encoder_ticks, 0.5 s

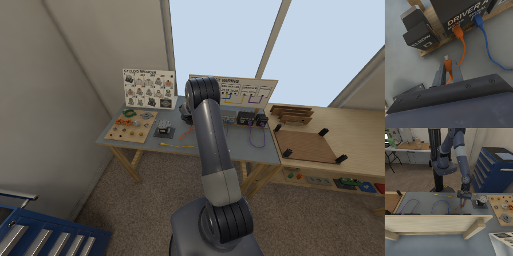R joints 5 56 75 -29 30 58, 657 -101 74, 35 -27 -90, -63 -77 -1, 17. Torso joints 538. Base. Camera 16 127 762, 63 -23 -74, -33 -94 0
2100,2690,2899,1715,2385,2709,17,538,0,0,2048

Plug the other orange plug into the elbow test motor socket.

2111,2758,2794,1841,2367,2459,0,538,0,0,2048
